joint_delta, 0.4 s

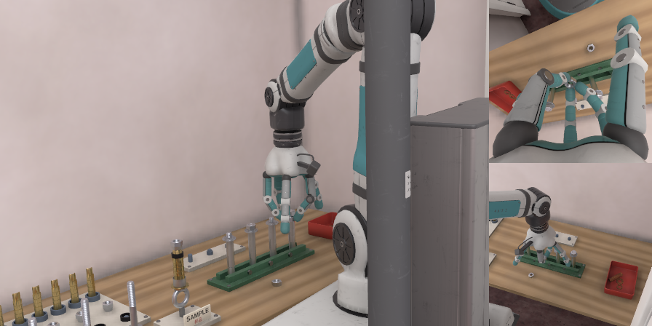R joints 29 -13 130 0 62 -42, 355 -161 956, 1 0 -100, 97 22 1, 15, tips 0 -15 146, 97 -31 142, 9 13 146, -10 13 147, -89 -29 145. Torso joints 538. Camera -417 850 1337, 65 -73 -20, -76 -65 -5

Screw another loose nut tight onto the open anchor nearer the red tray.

R494549454499500005485t500512493i503499498m494492495r506491494l500500500
